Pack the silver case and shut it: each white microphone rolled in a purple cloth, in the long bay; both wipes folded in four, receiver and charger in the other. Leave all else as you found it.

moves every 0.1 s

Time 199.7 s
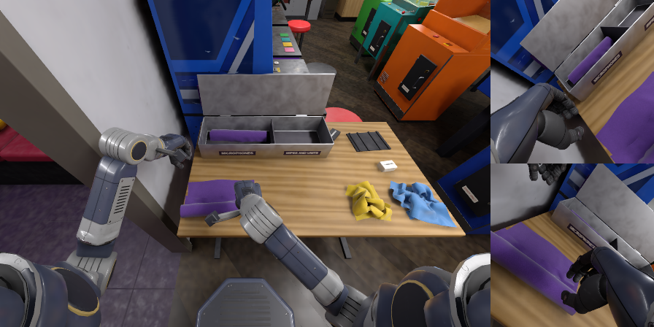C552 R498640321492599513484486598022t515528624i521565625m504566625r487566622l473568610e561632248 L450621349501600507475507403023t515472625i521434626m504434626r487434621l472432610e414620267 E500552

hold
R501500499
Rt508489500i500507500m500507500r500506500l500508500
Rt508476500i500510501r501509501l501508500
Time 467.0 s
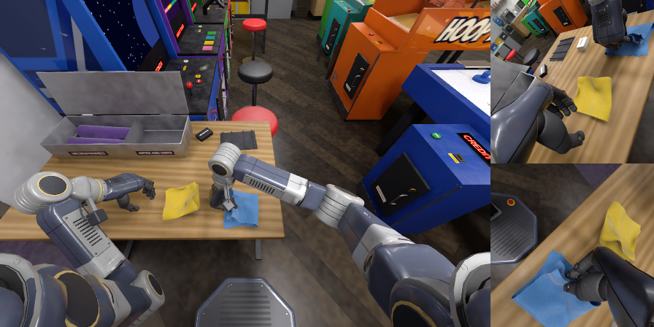C552 R491649321550586507414550488000t516542625i524553627m503550626r487547622l473548609e559607301 L422632317500600500443500418036t515478624i521428625m504428625r487428621l473426609e440631255 E500552

R501499499
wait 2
Rt502525489m502493496l500501500
Rt501515494i497491496m501500498r500506501l498506501
Rt500495498i498506499m501510499r499516501l498513501
Rt499482499i497516499m500515500r500522500l500524500
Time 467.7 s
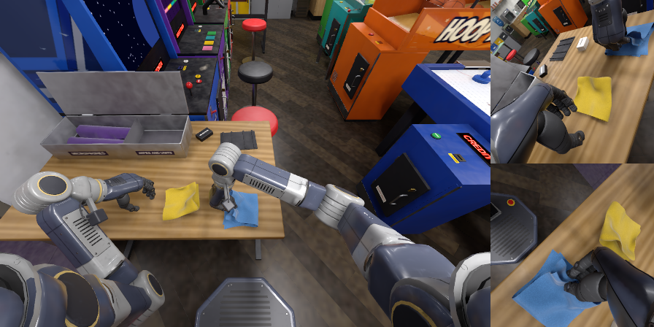C552 R491649321550586507414550488000t516543625i524554627m504552626r487550622l472552610e559607301 L422632317500600500443500418036t515478624i521428625m504428625r487428621l473426609e440631255 E500552

Rt500477500i498517500m501519500r500516500l501519500
Ri498515499r501508499l501511499
Rt500492500i499506499m500507500r501505499l501504499
Rt500499500m500501500
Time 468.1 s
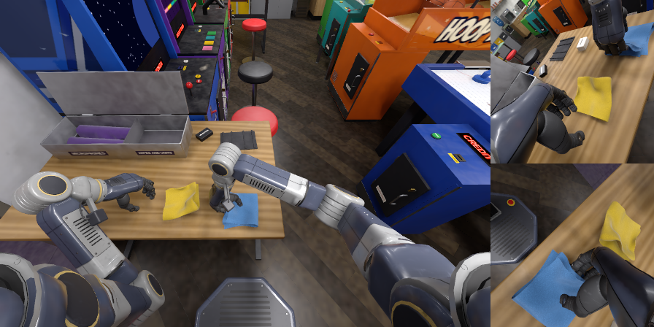C552 R491649321550586507414550488036t515521624i521572625m504572625r487570622l472573609e559607301 L422632317500600500443500418036t515478624i521428625m504428625r487428621l473426609e440631255 E500552

Ri500499500
hold
hold
R499500499500501502500
R497500500500501505500
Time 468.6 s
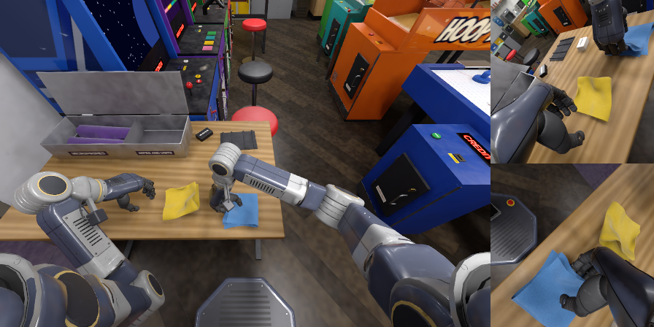C552 R491649321549587507414549488035t515522624i520571625m504572625r488572621l473574609e559607300 L422632317500600500443500418036t515478624i521428625m504428625r487428621l473426609e440631255 E500552

R495500501499502508500
R494500501499503509500
R493501501499503510500e507504495
R492501501499503510500
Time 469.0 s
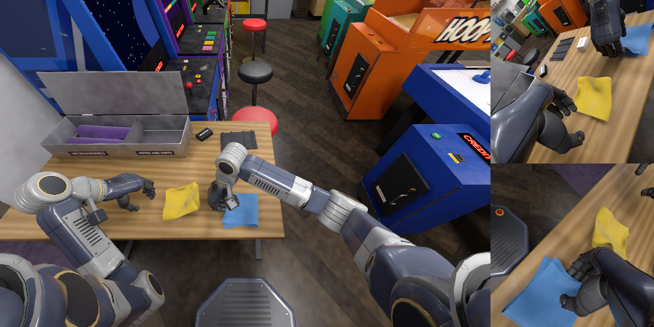C552 R487650322537593504408538491035t515522624i520571625m504572625r488572621l473574609e561610298 L422632317500600500443500418036t515478624i521428625m504428625r487428621l473426609e440631255 E500552

R492501502499503510500
R491501502500503510500
R489502501500503510500
R489502501500503510500
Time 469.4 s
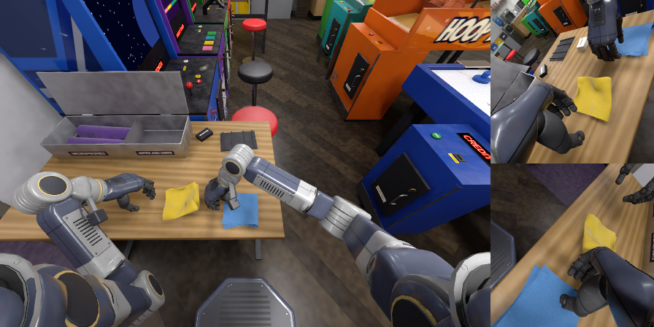C552 R482651323523597501403523495035t515522624i520571625m504572625r488572621l473574609e563613294 L422632317500600500443500418036t515478624i521428625m504428625r487428621l473426609e440631255 E500552

R490502501500503510500
R491501501500503510500
R494500500499502509500
R498499500499502507500
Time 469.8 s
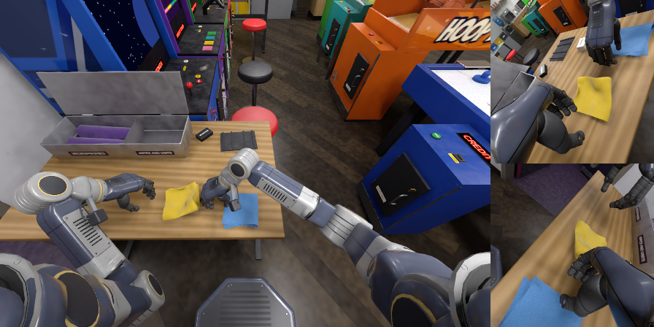C552 R478652324509600500400509499035t515522624i520571625m504572625r488572621l473574609e564616290 L422632317500600500443500418036t515478624i521428625m504428625r487428621l473426609e440631255 E500552

R501495500500501506500
R502490499501500505500
R503486499501500504500
R504483499500500503500
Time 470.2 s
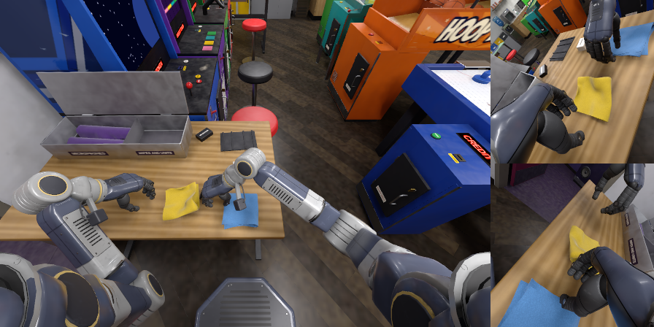C552 R478649324502600500400502500035t515522624i521571625m504572625r488572621l473574609e566618288 L422632317500600500443500418036t515478624i521428625m504428625r487428621l473426609e440631255 E500552

R505481499500500503500
R505482499500500503500
R505486499500500502500
R504489499500500502500
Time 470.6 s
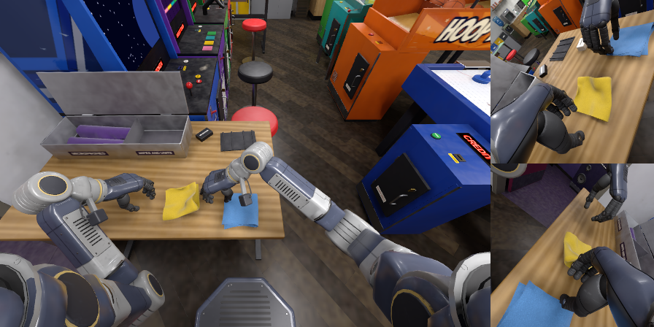C552 R479641324497600500400497500035t515522624i520571625m504572625r488572621l473574609e567618288 L422632317500600500443500418036t515478624i521428625m504428625r487428621l473426609e440631255 E500552

hold
R501498499
hold
hold
R507500499t500495500i501505500m500505500r500505500l500505500 L503499499501497500500t500505500i500495500m500495500r500495500l500495500
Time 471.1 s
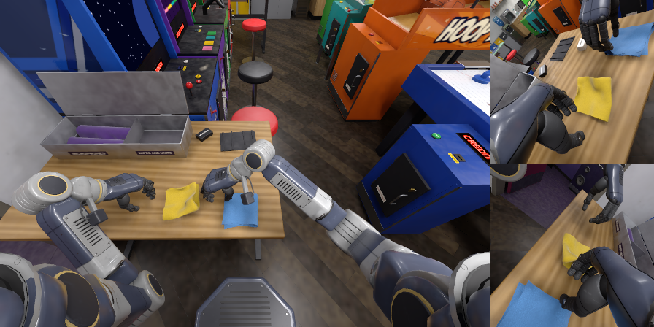C552 R480639324496600500400496500035t515522624i520571625m504572625r488572621l473574609e568617288 L422632317500600500443500418036t515478624i521428625m504428625r487428621l473426609e440631255 E500552

R514500498 L506499500502494500500
R521499497500500501500 L509500501502490500500
R526500497500500502500 L511500501503487500500
R526501497500500502500 L512501501504487499500
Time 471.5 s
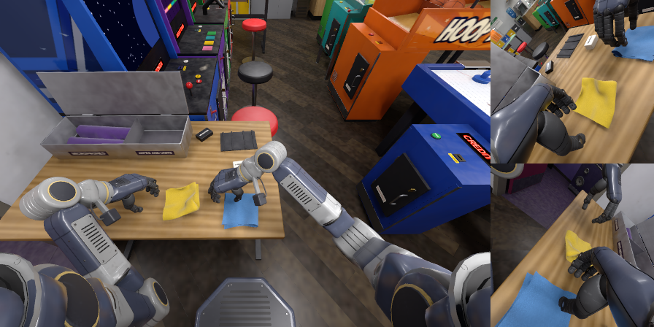C552 R488640323495600500400495500044t515517624i521576625m504577625r488577621l472579609e572620282 L426632318500600503455503411045t515483624i521423625m504423625r487423621l473421609e445632250 E500552

R525501497500500502500e512505485 L512501501503487499500
R523501497 L511502501503486500500
R521501498500500501500 L511503500503486500500
R519501498500500502500 L511504500503486499500
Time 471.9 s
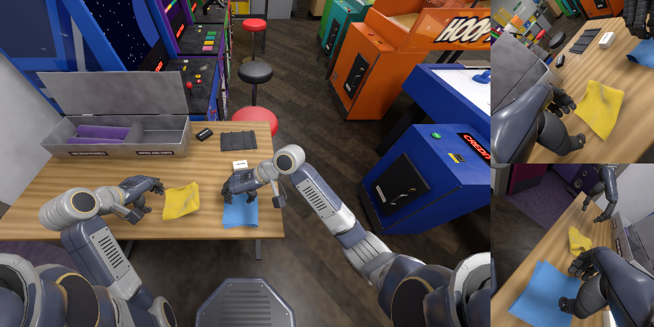C552 R498640322492600500400492500045t515517624i521576625m504577625r488577621l472579609e576623275 L430633319500600507474507404045t515483624i521423625m504423625r487423621l473421609e451633241 E500552

R518502498 L510504500504486499500
R516502498499500501500 L510505500504487500500
R513502498500499502500 L510506500503487500500
R511503498 L510506500503486500500
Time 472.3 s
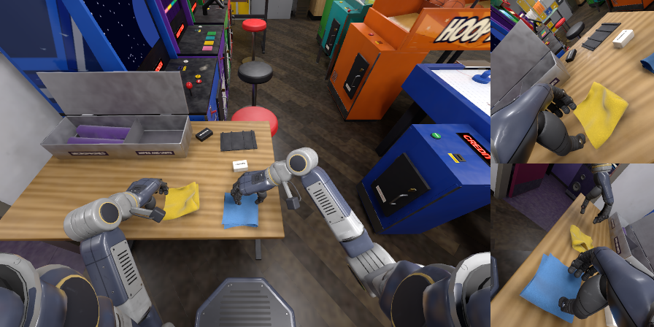C552 R505641322489599500401489500045t515517624i521576625m504577625r488577621l472579609e577625269 L435636320499599512495512401045t515483624i521423625m504423625r487423621l473421609e457631230 E500552

R510503498500500501500 L509506500504486500500
R507503499 L509507499504486499500
R505504499500500502500 L509508499503487499500
R503506499 L509509499503489500500
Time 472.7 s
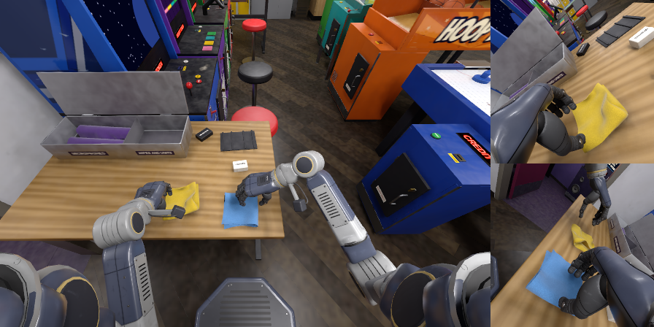C552 R508643322487599500401487500045t515517624i521576625m504577625r488577621l472579609e576626266 L439639320497599517516517403045t515483624i521423625m504423625r487423621l473421609e461628219 E500552

R501508499 L509510499502491500500
R500511499 L508514499501495500500
R500512499 L506517499
R500510499 L504515499
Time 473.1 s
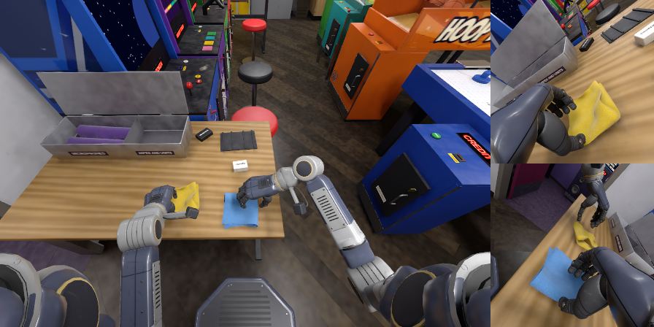C552 R508647322486599500401486500045t515517624i521576625m504577625r488577621l472579609e575627263 L442644320495598518524519405045t515483624i521423625m504423625r487423621l473421609e463625213 E500552

R500507499 L503511499
R500504499
L501501499
hold
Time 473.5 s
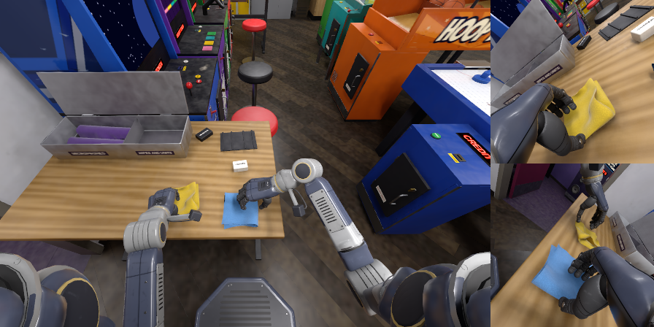C552 R508649322486599500401486500045t515517624i521576625m504577625r488577621l472579609e575628262 L443648320495598518524519405045t515483624i521423625m504423625r487423621l473421609e463624212 E500552

hold
R500501500 L499502499
R500503500 L499504499
R500505499 L500506499
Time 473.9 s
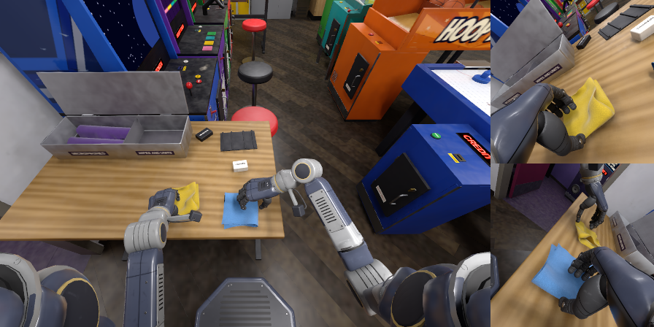C552 R508650322486599500401486500045t515517624i521576625m504577625r488577621l472579609e574628262 L443649320495598518524519405045t515483624i521423625m504423625r487423621l473421609e463624212 E500552

R499507499 L500508499
R499508499 L500509499
R500507499 L500509499
R500506499 L500508499
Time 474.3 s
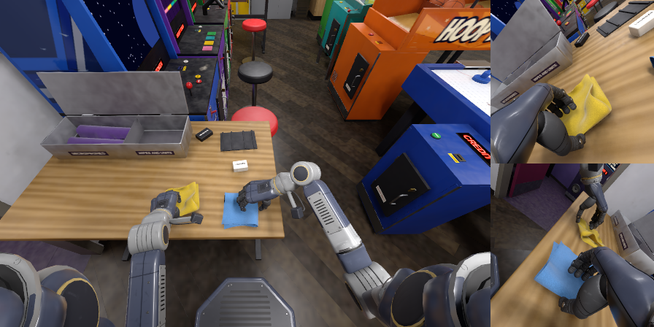C552 R508654322486599500401486500045t515517624i521576625m504577625r488577621l472579609e574628260 L443653320495598518523519405045t515483624i521423625m504423625r487423621l473421609e464623211 E500552

R500505499 L500507499
R500504499 L499505499
R500503499 L500503499
L500501500
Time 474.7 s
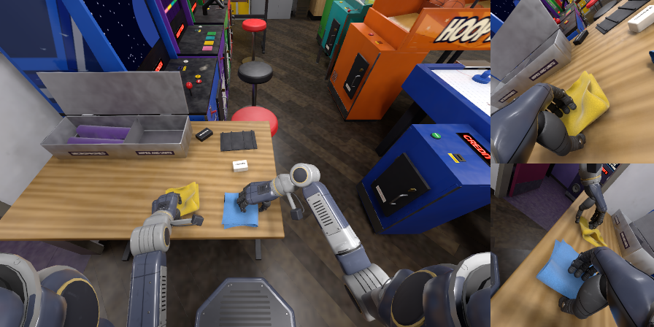C552 R508655322486599500401486500045t515517624i521576625m504577625r488577621l472579609e573629259 L443655320495598518524519405045t515483624i521423625m504423625r487423621l473421609e464623210 E500552

hold
hold
Rt500505500i500497500m500496500r500496500l500495500 L500501499t501495500i500504500m500504500r500504500l500503500
Rt500511500i500489500m500489500r500489500l500489500 Lt501488500i500512500m500511500r500511500l500511500
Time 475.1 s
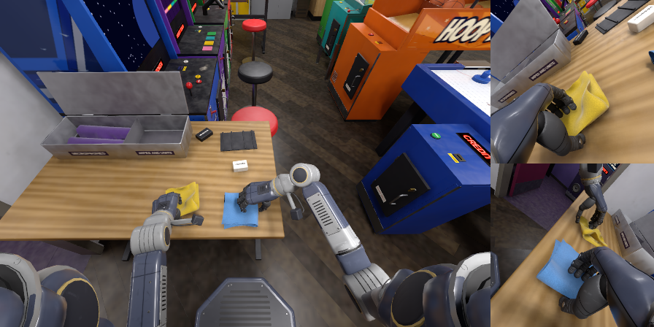C552 R508655322486599500401486500041t515518624i521575625m504574625r488575621l472576609e573629260 L443655320495598518523519405042t515482624i521425625m504425625r487425622l472423609e464623211 E500552

Rt500505500i499499500m500499500r500495500l500495500 Lt501495500i500505500m500505500r500505500l500505500
Rt501509498i499497499m500499499r500495500l500496500 Lt500495500i500502500m501500500r500504500l500505500
Rt501512497i499495499m500498499r500496500l500496500 Lt500491499i500503499m500501500r500504500l500504500
Rt501511498l500496500 Lt501488498i500506499
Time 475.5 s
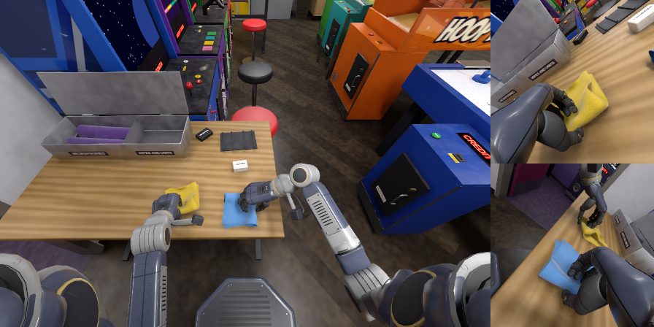C552 R508656322486599500401486500022t516532622i520567624m504570625r488567621l472569609e573629259 L443655320495598518524519405025t515471624i521432625m504430625r487433622l472431609e464623210 E500552

Ri500496500
Rt500503500i500498500m500498500r500498500l500498500 Lt501494498i500505499m500504499r500503500l500503500
Rt500503500i500498500m500497500r500498500l500498500 Lt500496499m500504499r500503500l500503500
Ri500497500r500498500l500497500 Lr500503500l500503500
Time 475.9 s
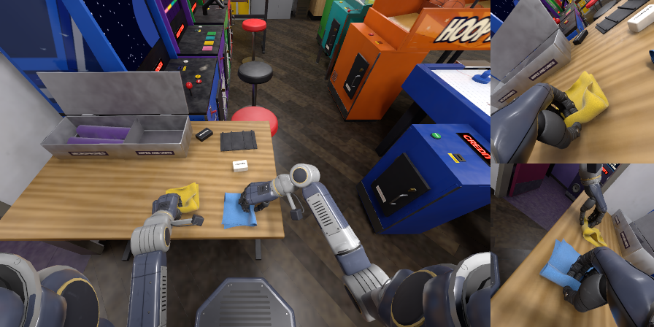C552 R508656322486599500401486500014t516536622i520565624m504566625r488564621l472566609e573629259 L443655320495598518524519405013t516463622i521437624m504434624r487437622l472435609e464623210 E500552

Rt500503500i500497500m500497500r500498500 Li500502500
Rt500503499i500496499r500497500l500497500 Lt500498500i500502500m500502500r500502500l500502500
Rt500504499i500496499m500497500 Lt500496499i500503500
Rt501512496i500492498m500495499r500497500l500498500 Lt501489496i500507498m500504499r500502500l500502500
R500500499t501516494i500490497m500495498 Lt501485494i499509497m500505499r500502500
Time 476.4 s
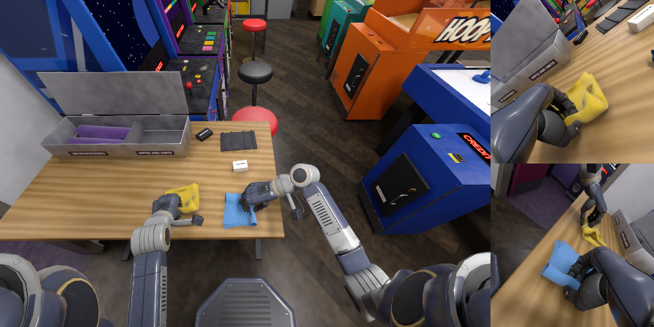C552 R508656322486599500401486500007t516539622i520561624m504562624r488561621l472563609e573629259 L443655320495598518524519405006t516459621i521441624m504437624r487439622l472437609e464623210 E500552

Rt501515494i500491497m500495498r500498500l500498500 Lt501487495i499508497m500505499l500502500
Ri500492498r500498500 L500501499r500502500
R500501499 Lt501488495i500509497m500503499l500502500
Rt501512495m500496499l501499500 Lt501487495r500502500
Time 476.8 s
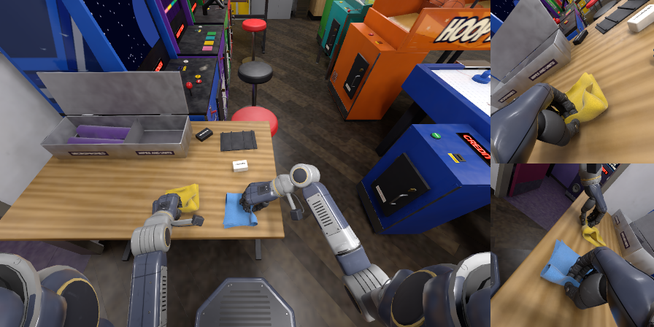C552 R508656322486599500401486500002t517543621i521559624m504560624r488559622l472561609e573629259 L443656320495598518523519405002t516457621i520441624m504440624r487441622l472439609e464623210 E500552

Rt501513495i500491497m500495499r500498500l501498500 Li500510497m500503499
L500501500l501501500
Lm501504499r500501500
R500501500t500514494i499490497m500495499r500499500l500499500 Lt501487494i499511496r500502500l500502500
Rr500499500
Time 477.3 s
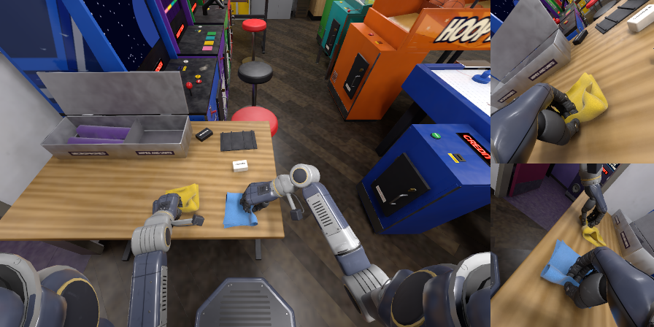C552 R508656322486599500401486500001t517543621i521559624m504560624r488557622l473559609e573629259 L443656320495598518523519405001t516457621i521440624m504441624r487443622l473441609e464623210 E500552

Rl500499500
Rt500515494i500489497m500494498r500498500l500499500 Li500511497
Rl500499500
Rl500499500 Li500512496m500504499
R500498499t501516493i499488496m501494498r500499500l500498500 L500498499t501486494
R500495499r500499500 L500495499r500501500l500501500
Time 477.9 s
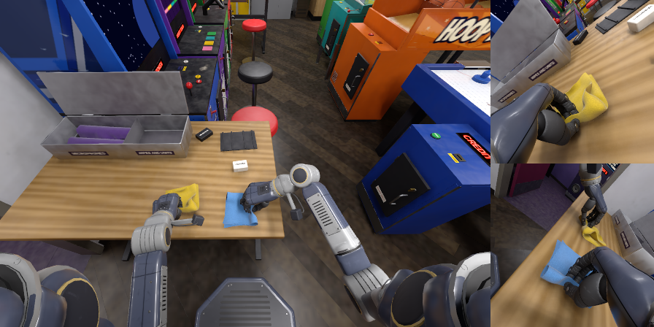C552 R508656322486599500401486500001t517543622i521559625m504559625r488555622l473557609e573629259 L443655320495598518523519405001t516457621i521441625m504442624r487444622l472442609e464623210 E500552

R500491500 L500491499t501485494i499512496m500504499
R499487499t500517493m500494498r500499500 L500487499r500501500
R499486498 L499486500
R498487499r500499500 L499486501t502484493i500513495m500505498r500502500l500501500
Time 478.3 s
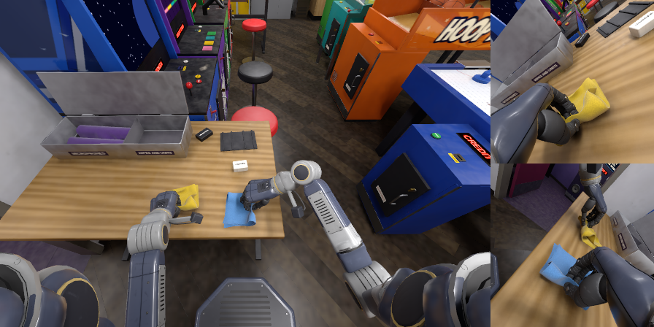C552 R508651322486599500401486500001t517543622i521559625m504558625r488554622l473556609e574628261 L443651320495598518524519405001t516457622i520441625m504442624r487445622l472443609e463623211 E500552

R497487499t501518492i499487495m500494497r500498500l500499500 L499487502
R496487499 L499487503
R496487499 L499487503
R496487499e506496509 L499487503
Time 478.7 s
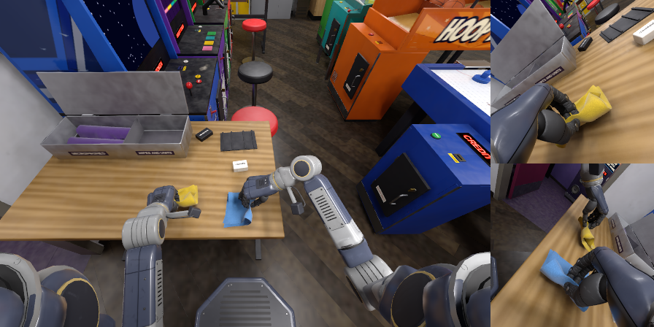C552 R506646322486599500401486500000t517543622i520559625m504557625r488553622l473555609e575627264 L442645322495598518524519405000t516457622i521441625m504443624r487446622l472444609e462625215 E500552

R496487499500502502500t501518492 L499487503501500500500
R496488499500504503500 L499487504502501500500
R496488499500504503500 L499487504503501501500
R495488499500504503500 L498488503503501501500
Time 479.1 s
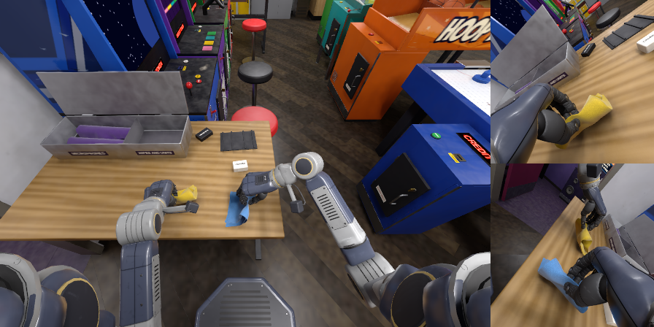C552 R505640322483599501402483504000t517543622i520559625m504557625r488553622l473555609e576627265 L442640324495598521523521405000t516457622i521441625m504443624r487446622l472444609e460627218 E500552

R494488499500505504500 L498489504503501500500
R494489499500505504500 L499489505503501500500
R495490499501504503500 L499489504503501501500
R496491499501503503500 L499490504503501501500
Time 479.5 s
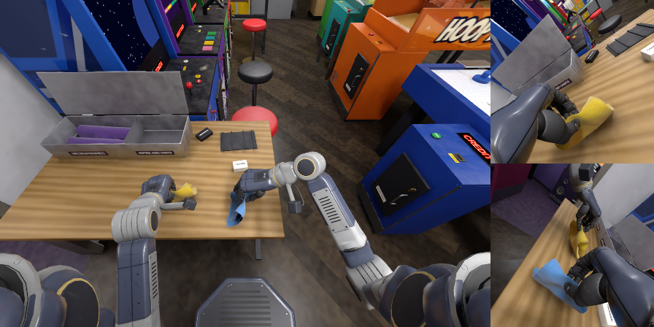C552 R502635322478598502403478511000t517543622i520559625m504557625r488553622l473555609e574627264 L441635326494597525521526406000t516457622i521441625m504443624r487446622l472444609e459628220 E500552

R497493499500503502500 L499493503
R497495499500502501500 L499496501
R498497499 L500498500
hold
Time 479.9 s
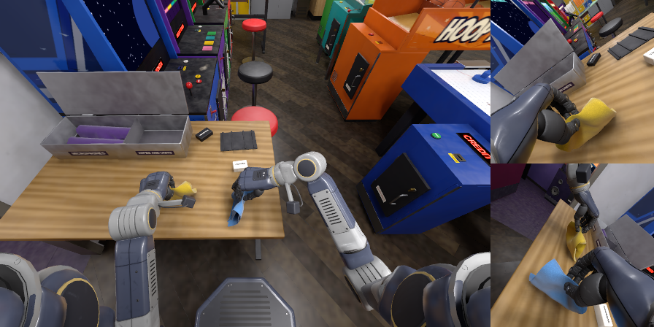C552 R501633322476597503404476513000t517543622i520559625m504557625r488553622l473555609e574627264 L441633327494596526520527406000t516457622i521441625m504443624r487446622l472444609e458629222 E500552

L500499499
hold
R500499499 L500499500501501500500
R500495500500502501500 L501496501
R501490502500505501500 L503492503501501500500
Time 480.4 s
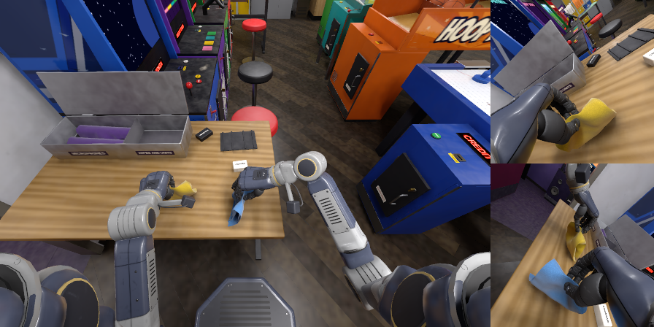C552 R501632322476597504404476514000t517543622i520559625m504557625r488553622l473555609e574627264 L441632328494596527520528406000t516457622i521441625m504443624r487446622l472444609e458629222 E500552

R502484503500507501500 L504487505501501500500
R503479504501508502500 L505484507501502500500
R504479506501510502500 L506482507502503501500
R505480506501510502500 L507482507502503501500
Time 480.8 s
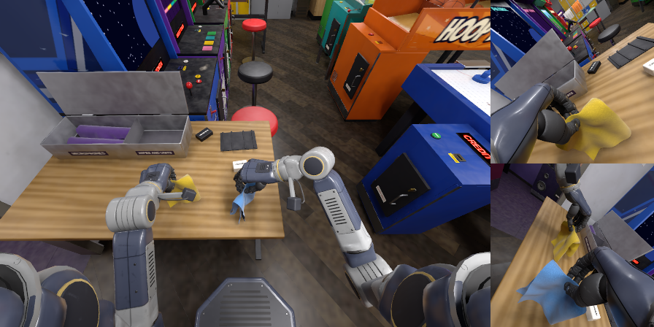C552 R502624324474596507407473526000t517543622i520559625m504557625r488553622l473555609e575627265 L443626331495595529517530406000t517457622i521441625m504443624r487446622l472444609e454631229 E500552

R506480505501511502500 L506482506501502500500
R508481506501512501500 L506482506501503500500
R510482506500512501500 L506482506502503500500
R511483506500511501500 L506482505502503500500
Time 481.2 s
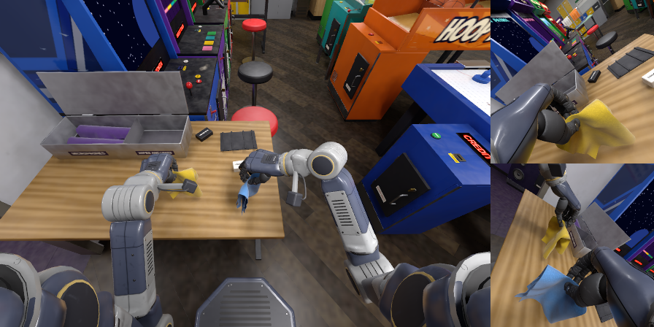C552 R505616328474596512414471542000t517543622i520559625m504557625r488553622l473555609e575626267 L446618334496595531513532406000t517457622i521441625m504443624r487446622l472444609e449633239 E500552

R513483507501512501500 L506481505501503500500
R515484507501512500500 L506481505501503500500
R515486506500510500500 L505483504501503500500
R513488505500509501500 L504486503501503500500
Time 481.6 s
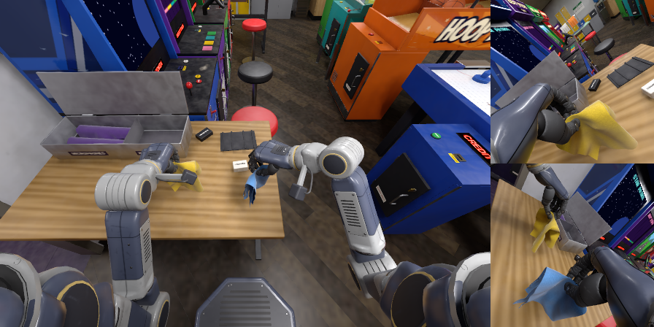C552 R511609331476595517422470555000t516543622i520559625m504557625r488553622l473555609e577625268 L449610337497594533508533406000t517457622i521441625m504443624r487446622l472444609e445633249 E500552

R511491504501507501500e505497500 L504489502
R508495502501505500500e505498500 L502492501501501500500
R504497500 L501495500
hold
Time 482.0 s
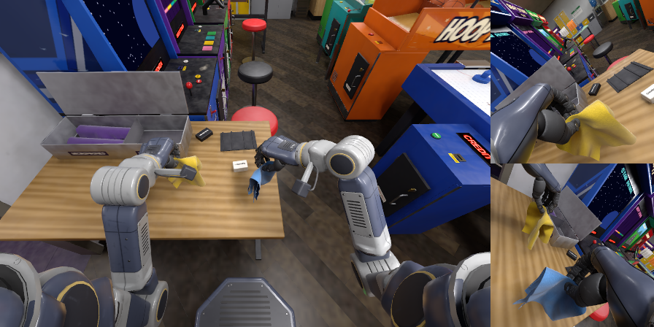C552 R515607333476595520427469561000t516543622i520559625m504557625r488553622l473555609e578624269 L450607338497594534507534406000t517457622i521441625m504443624r487446622l472444609e443632254 E500552

hold
hold
hold
hold
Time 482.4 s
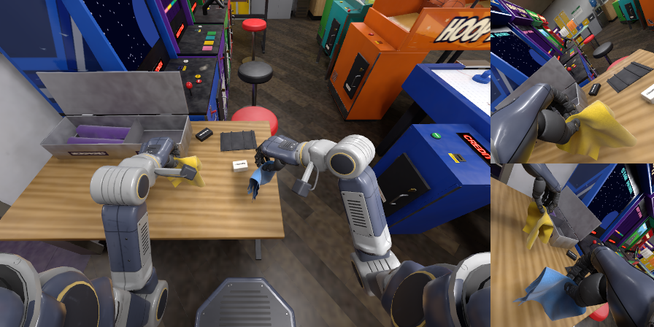C552 R515607333476595520427469561000t516543622i520559625m504557625r488553622l473555609e578624269 L450607338498594534507534406000t517457622i521441625m504443624r487446622l472444609e443632254 E500552

hold
hold
hold
hold
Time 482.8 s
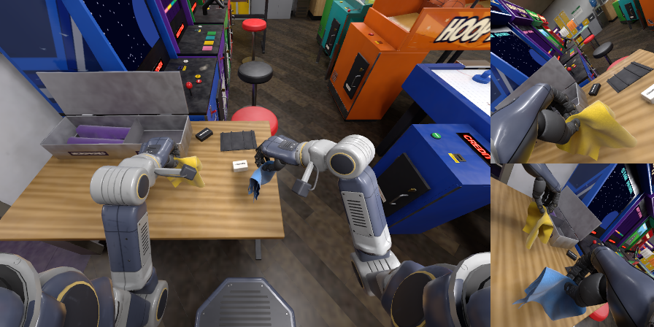C552 R515607333476595520427469561000t516543622i520559625m504557625r488553622l473555609e578624269 L450607338498594534507534406000t517457622i521441625m504443624r487446622l472444609e443632254 E500552

hold
hold
hold
hold
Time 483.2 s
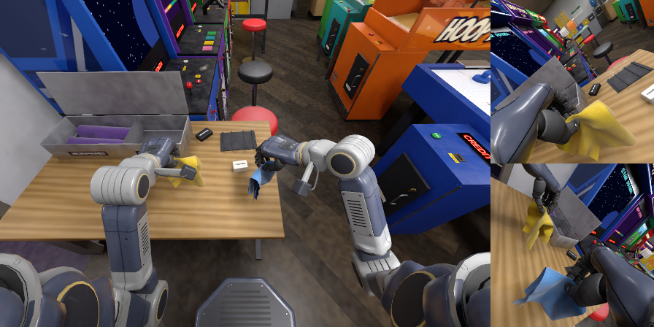C552 R515607333476595520427469561000t516543622i520559625m504557625r488553622l473555609e578624269 L450607338498594534507534406000t517457622i521441625m504443624r487446622l472444609e443632254 E500552

hold
hold
hold
hold
hold
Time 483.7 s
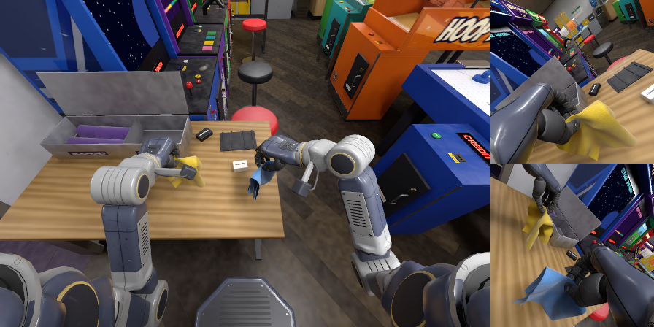C552 R515607333476595520427469561000t516543622i520559625m504557625r488553622l473555609e578624269 L450607338498594534507534406000t517457622i521441625m504443624r487446622l472444609e443632254 E500552

hold
hold
B500501500
B502506500
B504515500
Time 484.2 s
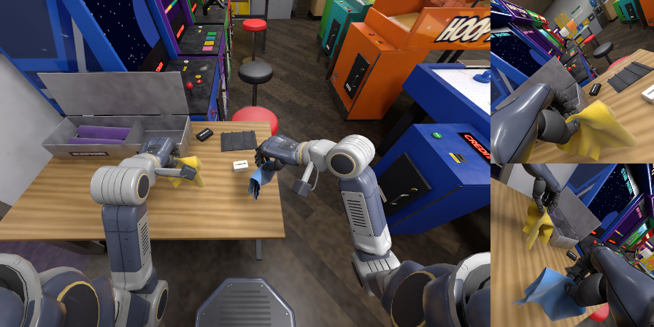C552 R515607333476595520427469561000t516543622i520559625m504557625r488553622l473555609e578624269 L449607338497594534506534406000t517457622i521441625m504443624r487446622l472444609e443632254 E500552

B506525500
R495500500 B508533500
B511541500
B512548499
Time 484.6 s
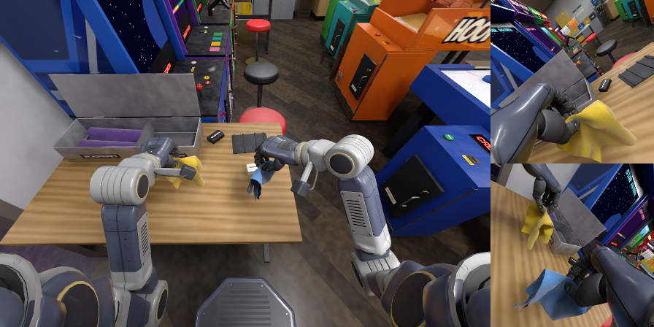C552 R515607333476595520427469561000t516543622i520559625m504557625r488553622l473555609e580624268 L449607338497594534507534406000t517457622i521441625m504443624r487446622l472444609e445632253 E500552

B514554499
B515559499
B516563500
B516565500
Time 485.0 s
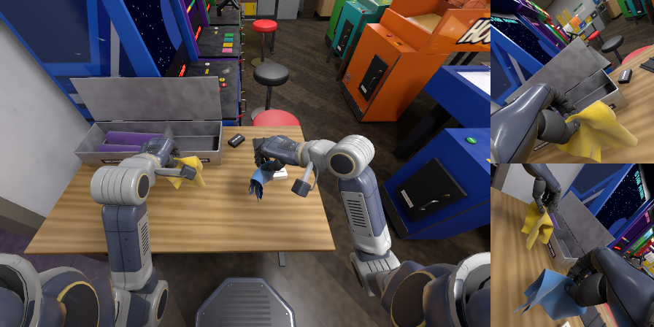C552 R515607333476595520427469561000t516543622i520559625m504557625r488553622l473555609e582624268 L450607338497594534507534406000t517457622i521441625m504443624r487446622l472444609e446632253 E500552

B517566499
B517566499
B516564499
B515560499
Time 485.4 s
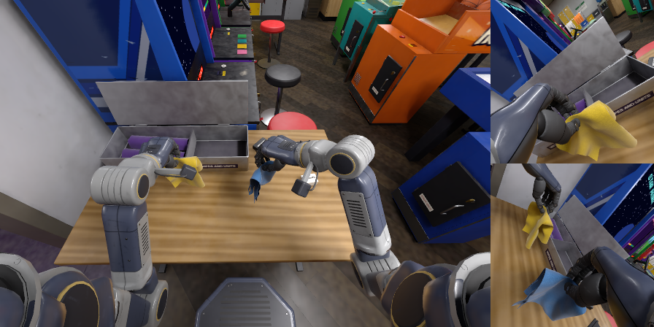C552 R515607333477595520427469561000t516543622i520559625m504557625r488553622l473555609e582624268 L450607338498594534507534406000t517457622i521441625m504443624r487446622l472444609e447632253 E500552

L501499498 B514556500
B513550500
B511544500
B509536499
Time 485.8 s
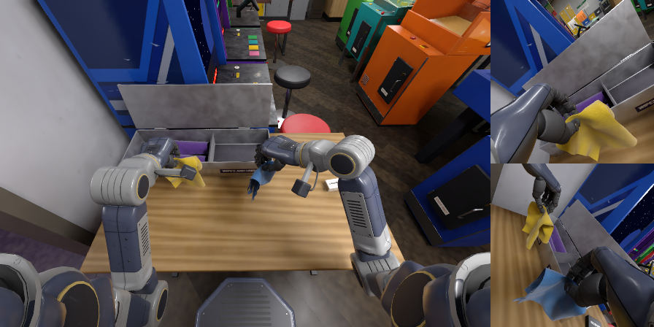C552 R515607332477595520427469561000t516543622i520559625m504557625r488553622l473555609e581624268 L450607337498594534507534406000t517457622i521441625m504443624r487446622l472444609e446632253 E500552

B507528499
B505519500
B502509500
hold
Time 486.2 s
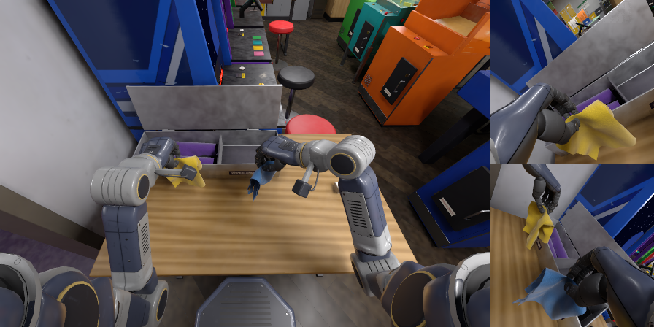C552 R516607332477595520427469561000t516543622i520559625m504557625r488553622l473555609e580624268 L450607337498594534507534406000t517457622i521441625m504443624r487446622l472444609e444632253 E500552

hold
hold
hold
hold
